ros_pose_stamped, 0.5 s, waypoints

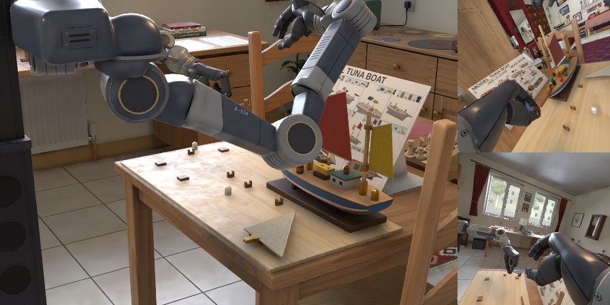R 542 10 401, -21 69 -70, 37 71 59, 21, tips 15 29 124, 23 65 125, 6 65 125, -10 40 66, -21 39 60. L 531 250 188, 11 -40 -91, -71 61 -35, 0, tips 15 -40 125, 16 -54 126, 6 -44 66, -10 -41 59, -21 -41 53. Base. Camera -359 -1230 651, 50 81 -32, 85 -52 -1
right_pose: {position: {x: 0.5415, y: 0.0097, z: 0.4015}, orientation: {x: -0.141, y: -0.910, z: -0.351, w: 0.168}}
right_gripper: {position: 0.0213}
right_thumb: {thumb_x: 0.0146, thumb_y: 0.0286, thumb_z: 0.1241}
right_index: {index_x: 0.0234, index_y: 0.0648, index_z: 0.1254}
right_middle: {middle_x: 0.0061, middle_y: 0.0650, middle_z: 0.1249}
right_ring: {ring_x: -0.0096, ring_y: 0.0402, ring_z: 0.0659}
right_little: {little_x: -0.0215, little_y: 0.0388, little_z: 0.0598}
left_pose: {position: {x: 0.5308, y: 0.2503, z: 0.1882}, orientation: {x: 0.387, y: -0.898, z: 0.208, w: 0.027}}
left_gripper: {position: 0.0000}
left_thumb: {thumb_x: 0.0149, thumb_y: -0.0397, thumb_z: 0.1248}
left_index: {index_x: 0.0162, index_y: -0.0543, index_z: 0.1257}
left_middle: {middle_x: 0.0064, middle_y: -0.0437, middle_z: 0.0662}
left_ring: {ring_x: -0.0098, ring_y: -0.0409, ring_z: 0.0593}
left_little: {little_x: -0.0213, little_y: -0.0409, little_z: 0.0533}
base: {forward: 0.0000, left: 0.0000, turn_left: 0.000}

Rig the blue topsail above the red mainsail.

right_pose: {position: {x: 0.5267, y: 0.0423, z: 0.4033}, orientation: {x: -0.049, y: -0.919, z: -0.358, w: 0.157}}
right_gripper: {position: 0.0216}
right_thumb: {thumb_x: 0.0148, thumb_y: 0.0294, thumb_z: 0.1241}
right_index: {index_x: 0.0234, index_y: 0.0656, index_z: 0.1254}
right_middle: {middle_x: 0.0060, middle_y: 0.0651, middle_z: 0.1249}
right_ring: {ring_x: -0.0097, ring_y: 0.0401, ring_z: 0.0659}
right_little: {little_x: -0.0213, little_y: 0.0388, little_z: 0.0598}
left_pose: {position: {x: 0.5089, y: 0.2082, z: 0.2369}, orientation: {x: 0.224, y: -0.930, z: 0.290, w: 0.041}}
left_thumb: {thumb_x: 0.0158, thumb_y: -0.0465, thumb_z: 0.1228}
left_index: {index_x: 0.0172, index_y: -0.0476, index_z: 0.1236}
left_middle: {middle_x: 0.0063, middle_y: -0.0436, middle_z: 0.0661}
left_ring: {ring_x: -0.0099, ring_y: -0.0410, ring_z: 0.0592}
left_little: {little_x: -0.0209, little_y: -0.0409, little_z: 0.0532}
base: {forward: -0.0001, left: 0.0004, turn_left: 0.000}
